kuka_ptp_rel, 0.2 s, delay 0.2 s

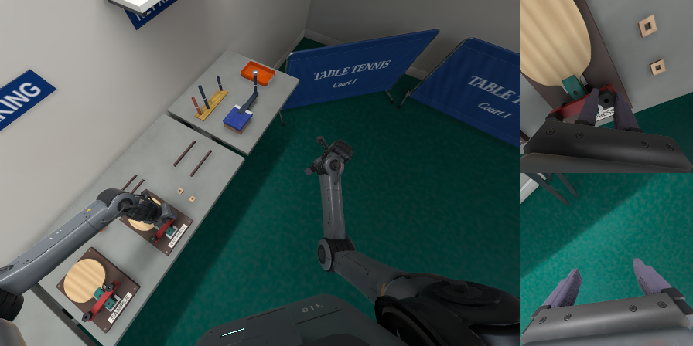R joints 8 -3 16 94 33 -94 109, 473 -355 95, 17 9 -98, 37 -93 -2, 94. L joints 59 58 -93 93 -61 -18 -50, 409 355 68, 0 0 -100, 15 -99 0, 30. Torso joints 577. Base. Camera 214 -14 864, 35 -9 -93, -24 -97 0

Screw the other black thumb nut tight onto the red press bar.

L: GRIP(0.0)
